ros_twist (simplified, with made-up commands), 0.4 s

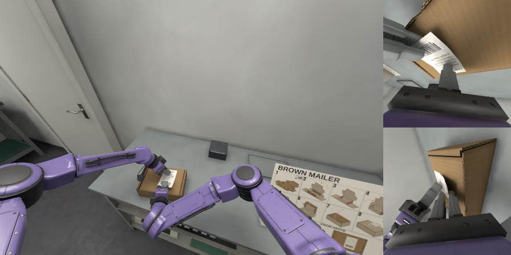R 484 92 97, 88 -1 -48, -48 12 -87, 12. L 562 82 90, 11 -45 -89, 84 52 -16, 0. Base. Camera 135 -8 713, 80 -8 -60, -10 -100 0

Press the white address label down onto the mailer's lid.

right_twist: {linear: {x: -0.064, y: -0.001, z: 0.038}, angular: {x: 0.00, y: 0.00, z: 0.00}}
right_gripper: {position: 0.012}
left_twist: {linear: {x: 0.000, y: 0.000, z: 0.000}, angular: {x: 0.00, y: 0.00, z: 0.00}}
left_gripper: {position: 0.000}
cmd_vel: {linear: {x: 0.000, y: 0.000}, angular: {z: 0.000}}
